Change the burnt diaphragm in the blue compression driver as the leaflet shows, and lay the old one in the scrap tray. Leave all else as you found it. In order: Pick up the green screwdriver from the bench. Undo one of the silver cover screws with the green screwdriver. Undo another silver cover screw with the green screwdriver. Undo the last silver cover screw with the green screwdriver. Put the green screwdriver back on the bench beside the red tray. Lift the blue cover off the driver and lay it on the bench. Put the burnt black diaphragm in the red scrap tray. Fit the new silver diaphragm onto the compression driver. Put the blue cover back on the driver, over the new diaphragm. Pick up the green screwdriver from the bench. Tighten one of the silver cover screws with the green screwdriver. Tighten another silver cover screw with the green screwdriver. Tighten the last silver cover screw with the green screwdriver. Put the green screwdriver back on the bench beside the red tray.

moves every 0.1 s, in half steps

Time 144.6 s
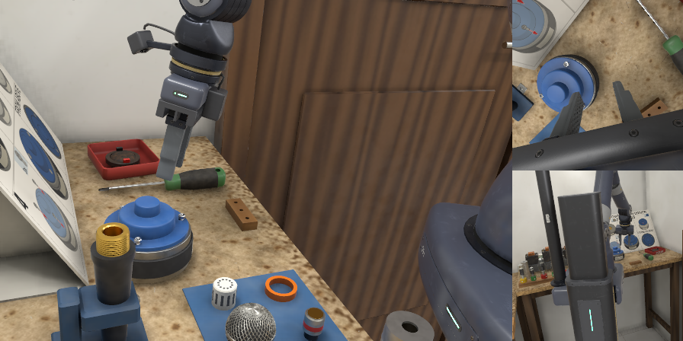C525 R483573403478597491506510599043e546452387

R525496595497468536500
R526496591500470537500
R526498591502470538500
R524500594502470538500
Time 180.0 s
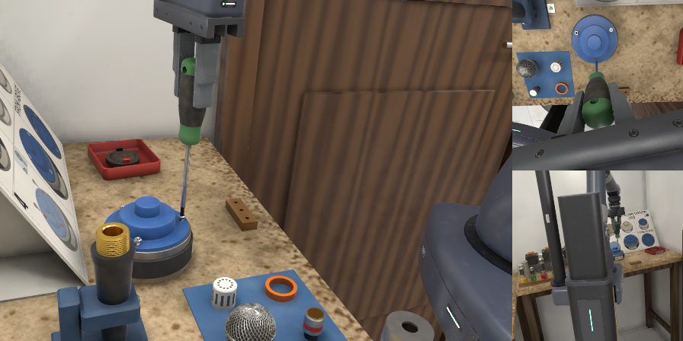C525 R490545390500600501446499584032e561444377

R504504494498616501500
R501504493498614501500
R501504491498616501500
R499504492501614502500
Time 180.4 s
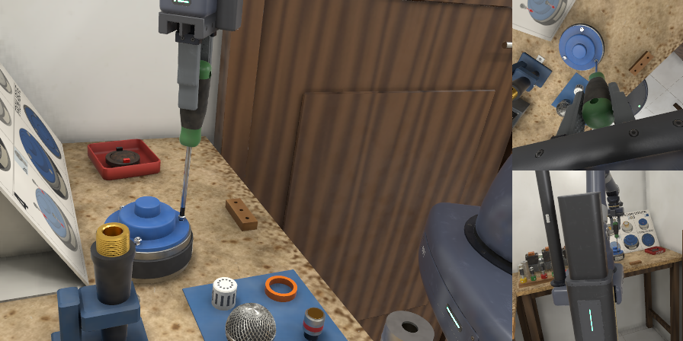C525 R490545389500600501529499596032e562444376

R497504493499614503500
R496504495499616503500
R494504496499614503500
R494504496499616503500
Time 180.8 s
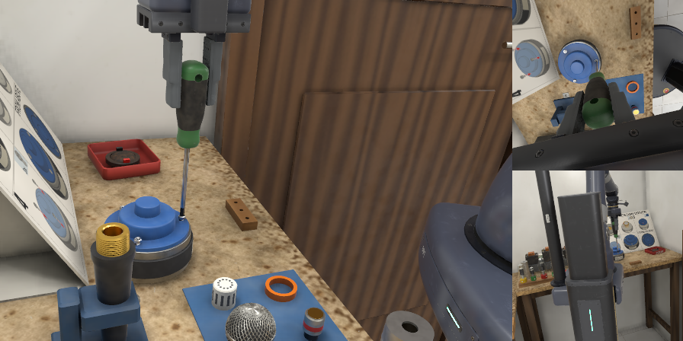C525 R489545387500600500591499541032e561444376

R493504499501616502500
R494504500501616502500
R494504502499612503500
R493504505499614503500
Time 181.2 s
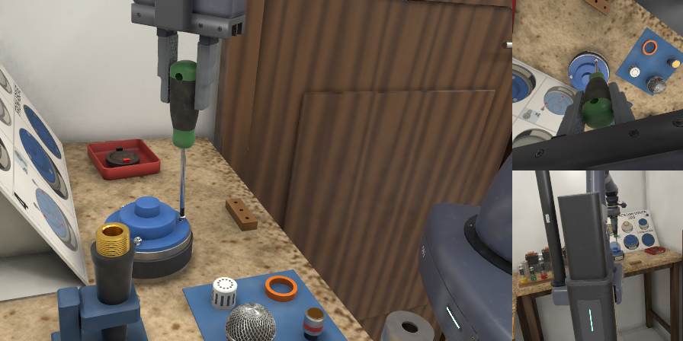C525 R488545387500600500590500457032e560444376

R493502505500606500500
R496496501501568502500
R500488500501518502500
R504488499501458502500
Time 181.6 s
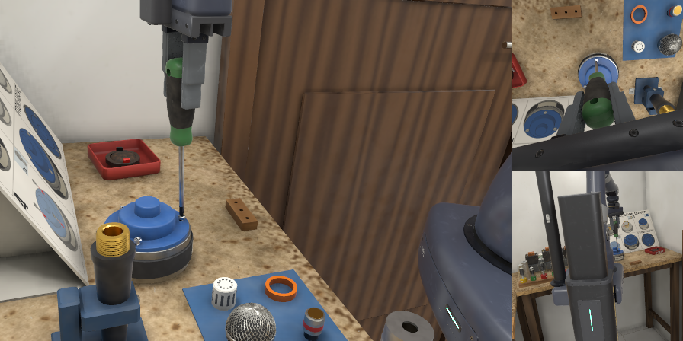C525 R487544388500600500560500420032e560444376

R506496498500410500500
R507498497499390498500
R508498499499390498500
R509498501498390501500
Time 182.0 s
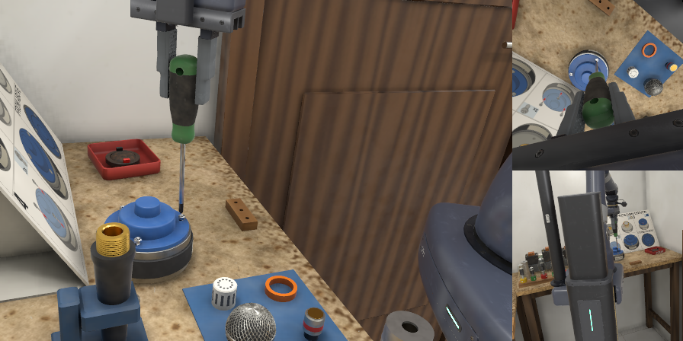C525 R488543387500600500598500482032e561444376

R510500503498388501500
R510498503500386500500
R508498503500390500500
R507500506499390498500
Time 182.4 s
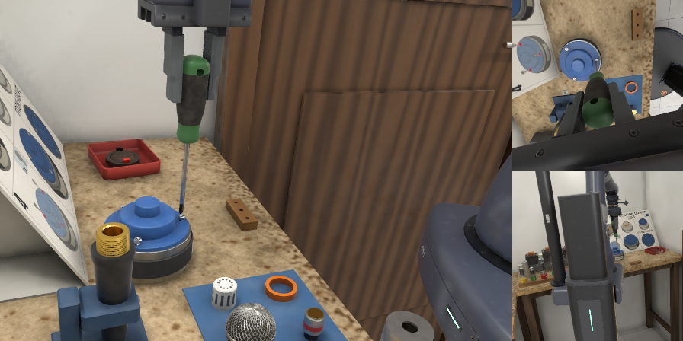C525 R490543388500600500578500562032e562443376

R505500507499386498500
R503498507500386500500
R501498508500388500500
R501500508500390500500
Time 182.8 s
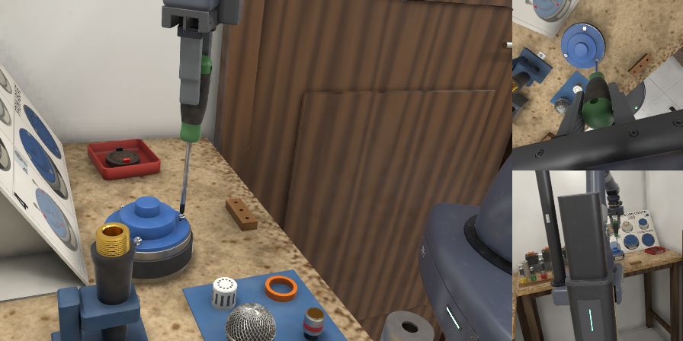C525 R490543389500600500503500600032e562443377

R499500509500388500500
R499498507500386500500
R496498506500390500500
R495498504500390500500
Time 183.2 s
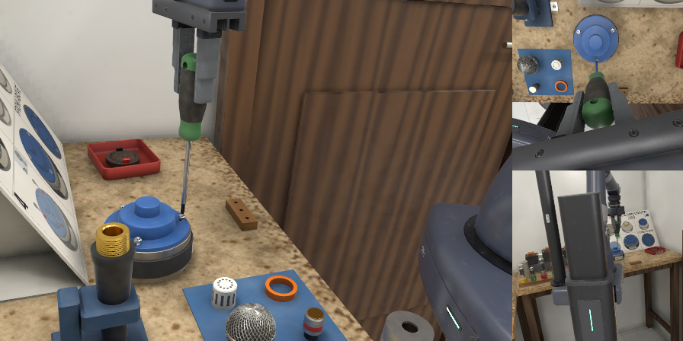C525 R489543391500600500427500568032e562444377

R495498504500386500500
R494498502500386500500
R494500500500388500500
R495500498500390500500
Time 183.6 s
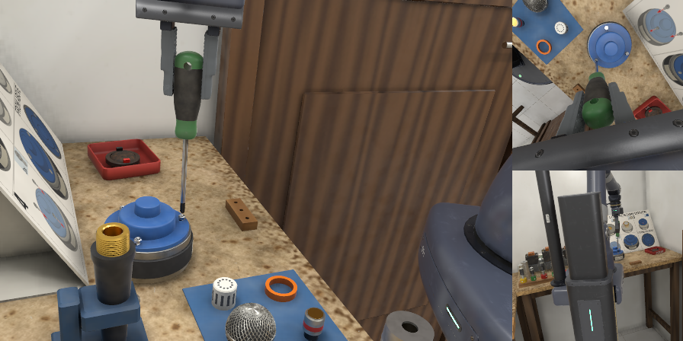C525 R488543391500600500401500489032e560444377

R495500498500396500500
R497506499500436500500
R500512500
hold
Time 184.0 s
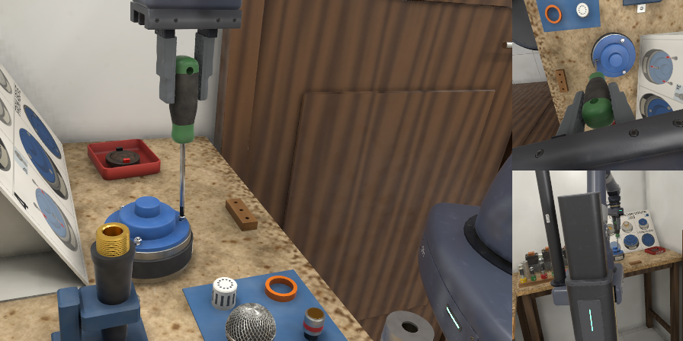C525 R487545390500600500418500442032e559445377

R501504502500500500500
hold
hold
R505504502500548500500
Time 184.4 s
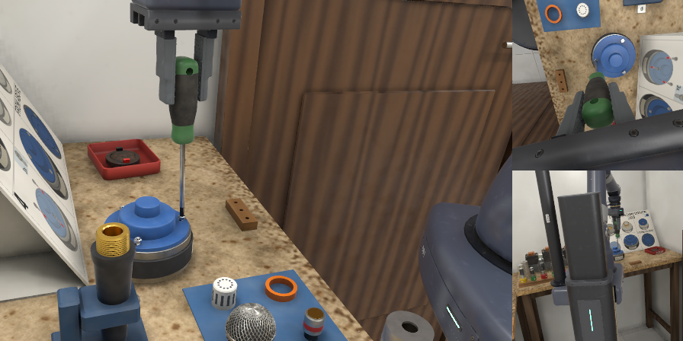C525 R487545391500600500418500442032e559445377

R508504503500596500500
R509504501500612500500
R509504501500614500500
R510504498500616500500
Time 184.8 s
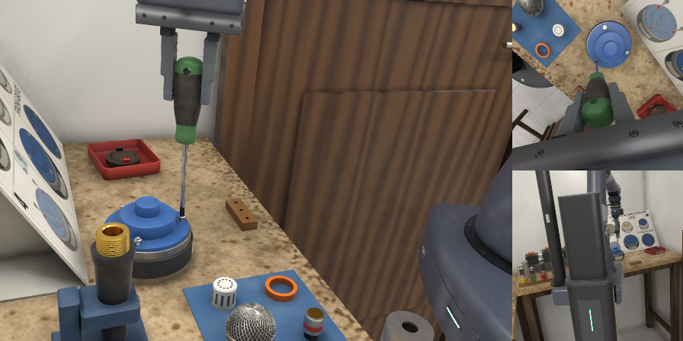C525 R488545391500600500401500515032e560444377

R509504496500616500500
R509504494500616500500
R507504495498612501500
R506504493498616501500
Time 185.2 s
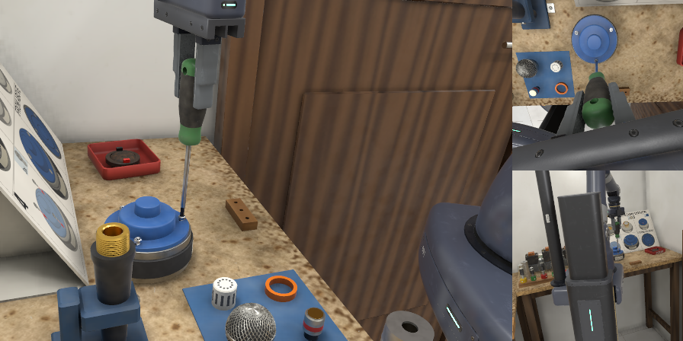C525 R490545390500600501446499584032e561444377

R503504492498618501500
R501504493498616501500
R501504493498614501500
R499504492498612501500
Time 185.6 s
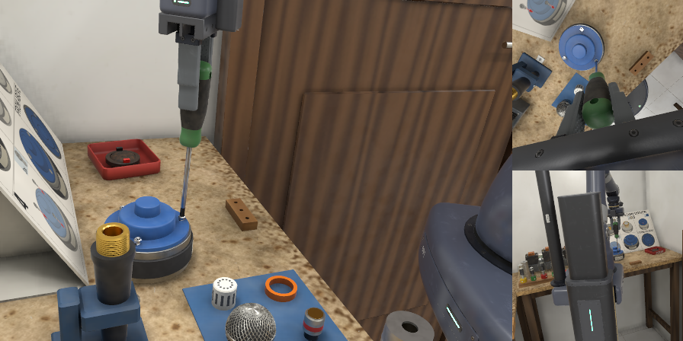C525 R490545389500600500530499596032e562444377

R497504493499614503500
R497504493499614503500
R496504495499614503500
R494504496498616501500
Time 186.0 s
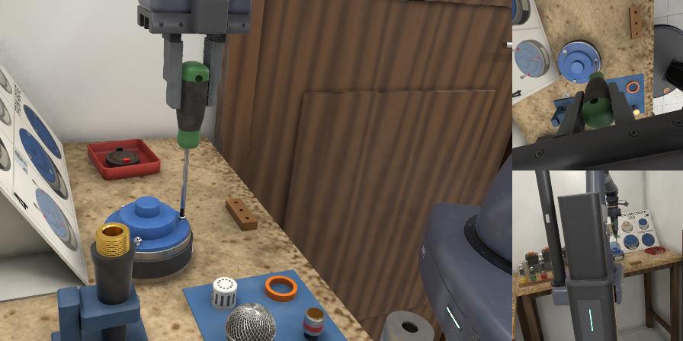C525 R489545387500600501591500541032e561444376

R493502499498616501500
R493504499501612502500
R494504500501614502500
R493502503499616503500
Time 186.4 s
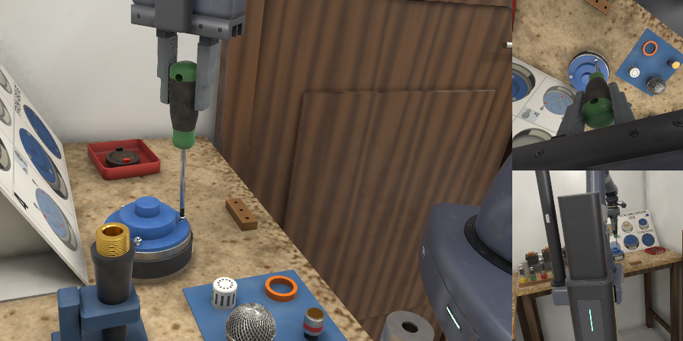C525 R488545387500600501591500458032e560444376

R496502506499608503500
R497496503501566502500
R500488500500516500500
R504488499500458500500
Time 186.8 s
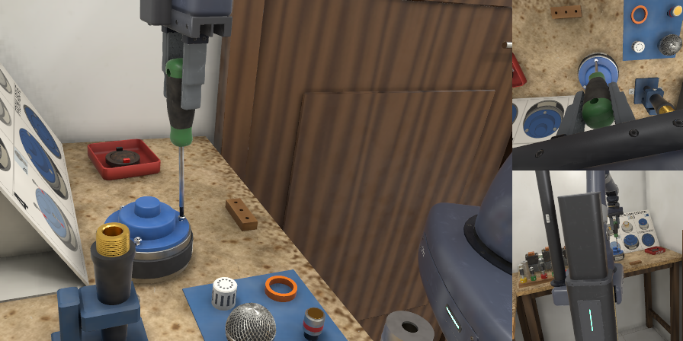C525 R487544388500600500560500420032e559444376

R506494498500412500500
R507498497500394500500
R508500499498390501500
R509500501497386499500
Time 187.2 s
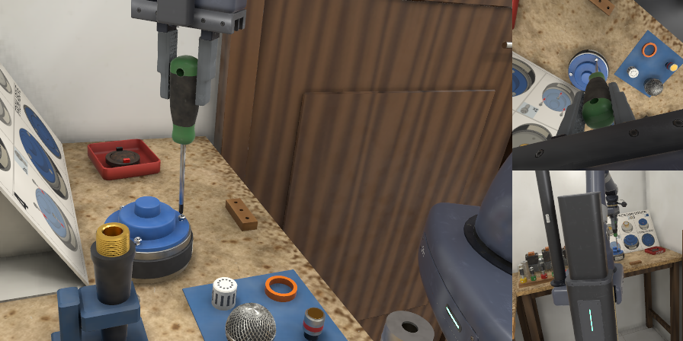C525 R488544387500600500599500483032e561444376

R510498503499388498500
R508498503500388500500
R508498503500388500500
R507498506500386500500
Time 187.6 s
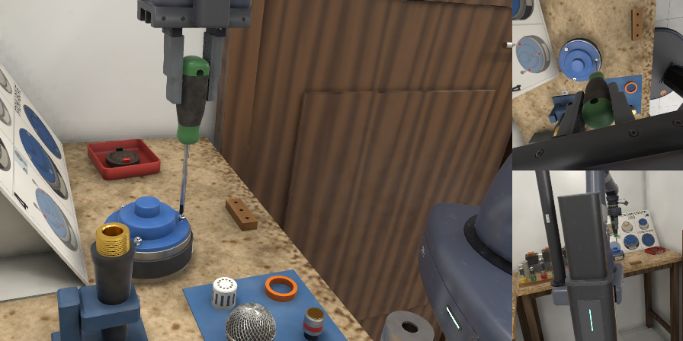C525 R490544388500600500577500563032e562443376

R505498507500388500500
R503500507500386500500
R503500507500388500500
R501500508499390498500
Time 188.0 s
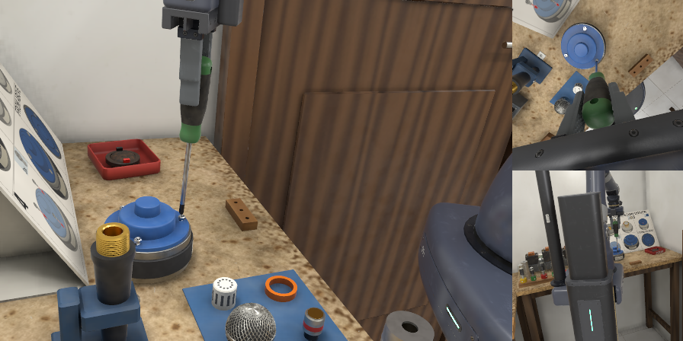C525 R490544389500600500503500600032e563443377

R499498509499388498500
R497498508500388500500
R496498506500388500500
R495500504500388500500
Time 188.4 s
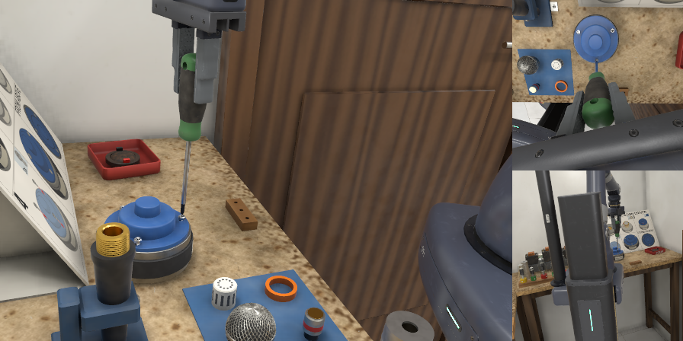C525 R489544390500600500427500568032e561444377

R495500504500386500500
R494498502500386500500
R494498500500388500500
R495498498498388501500
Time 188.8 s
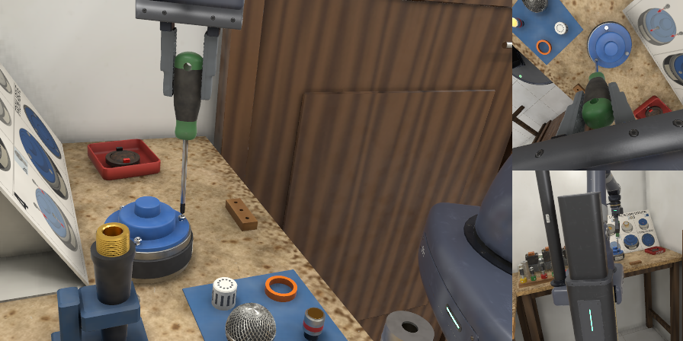C525 R488544391500600500401500489032e560444377

R495500498498396501500
R497506499500434500500
R500512500500478500500
R502510499500496500500
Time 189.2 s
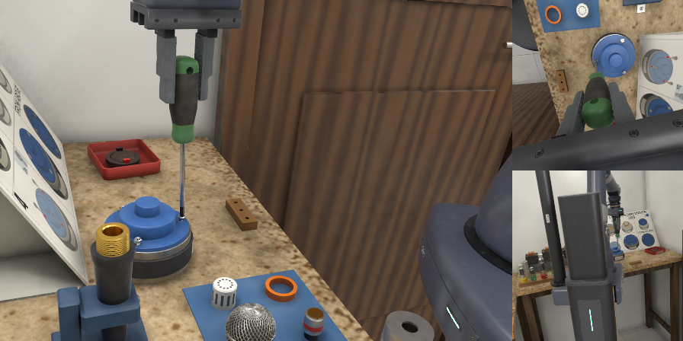C525 R487545390500600500418500443032e559445377

hold
hold
hold
R505504502500548500500
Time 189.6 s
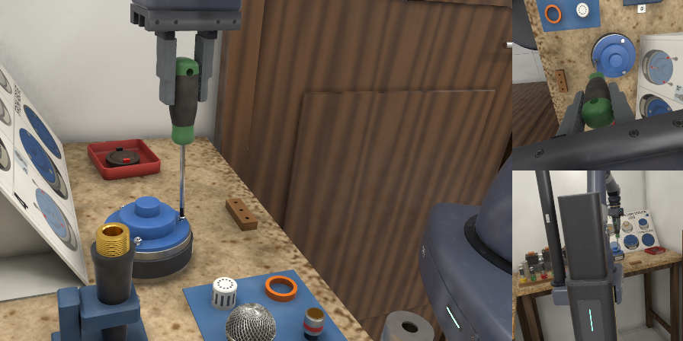C525 R487545390500600500418500442032e559445377

R508504503500596500500
R510504503500610500500
R509504501500612500500
R509504501500614500500
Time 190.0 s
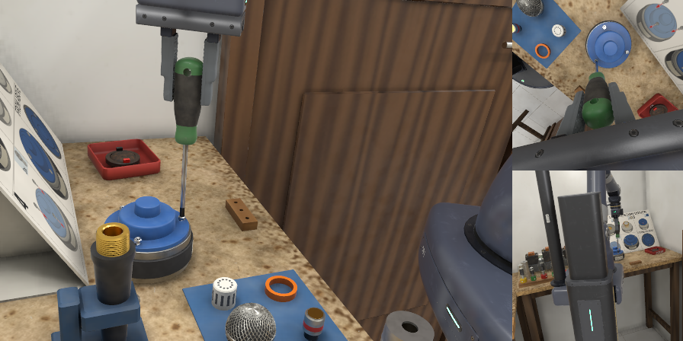C525 R488545391500600501401500516032e560444377

R508504499498612501500
R509504496498614501500
R507504495500616500500
R506504493500614500500
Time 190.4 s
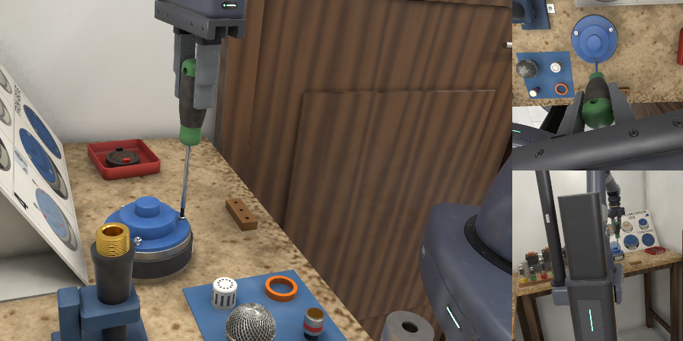C525 R490545390500600501447499585032e561444377

R503504492498616501500
R503504492498612501500
R501504491498616501500
R499504492498616501500
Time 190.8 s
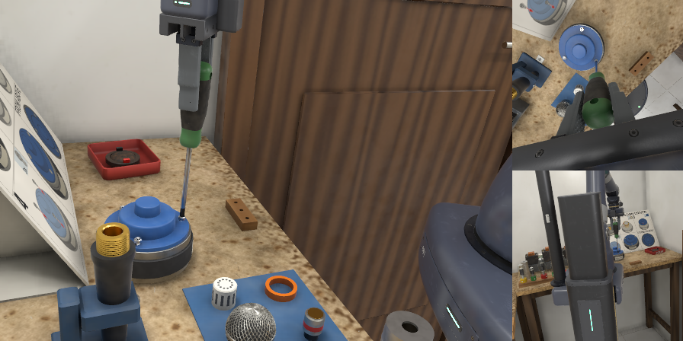C525 R490545389500600501530499596032e562444376

R497504493498614501500
R496504495498616501500
R496504495499616503500
R494504496499614503500
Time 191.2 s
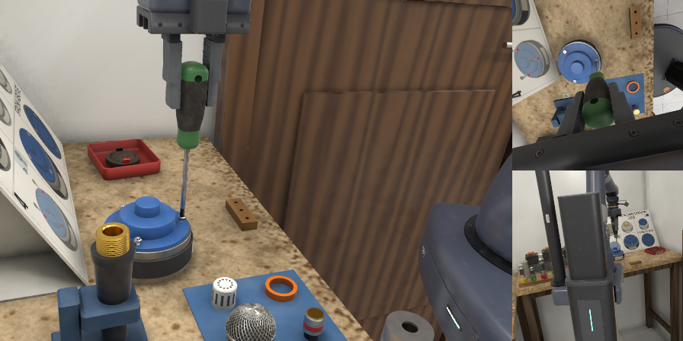C525 R489545387500600500592500540032e561444376

R495502498501614502500
R494502500501614502500
R494502502499616503500
R493502505498616501500
